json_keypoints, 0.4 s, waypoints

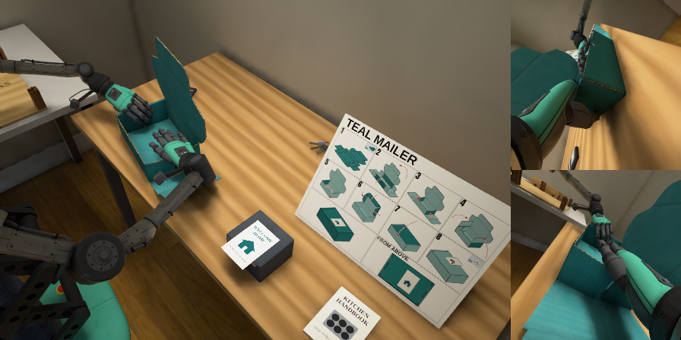R 532 -32 11, -11 46 -88, 12 89 44, 28, tips 51 105 74, 26 143 96, 4 153 102, -17 142 101, -40 123 85. L 546 190 22, 49 -25 -83, -6 95 -32, 7, tips 11 -44 122, 21 -63 124, 4 -68 124, -13 -71 122, -28 -81 108. Base. Camera 277 -841 848, 40 56 -73, 82 -57 0
{"right": {"points": [544.9, -87.0, 117.1, 528.8, -53.3, 0.6, 534.5, -11.0, 21.8], "thumb": [50.6, 105.5, 74.1], "index": [26.4, 143.4, 96.4], "middle": [4.3, 153.0, 101.7], "ring": [-17.3, 141.9, 101.4], "little": [-39.9, 123.0, 84.9]}, "left": {"points": [487.1, 219.6, 121.7, 545.4, 202.4, 17.3, 547.1, 177.2, 25.9], "thumb": [11.2, -43.9, 122.0], "index": [20.9, -63.1, 123.6], "middle": [4.3, -68.2, 123.6], "ring": [-12.8, -71.2, 122.0], "little": [-27.9, -80.7, 108.4]}, "base": [0.0, 0.0, 0.000]}

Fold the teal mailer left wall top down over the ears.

{"right": {"points": [547.4, -87.1, 114.4, 530.8, -53.2, -2.1, 536.9, -10.2, 19.8], "thumb": [52.3, 105.0, 74.0], "index": [26.3, 143.4, 96.3], "middle": [4.4, 153.1, 101.6], "ring": [-18.0, 145.0, 97.3], "little": [-39.7, 122.2, 85.5]}, "left": {"points": [489.7, 220.3, 117.9, 548.9, 198.8, 15.3, 550.1, 180.0, 21.9], "thumb": [16.6, -58.7, 116.1], "index": [20.9, -61.7, 123.4], "ring": [-12.6, -66.8, 121.0], "little": [-27.7, -76.5, 109.4]}}
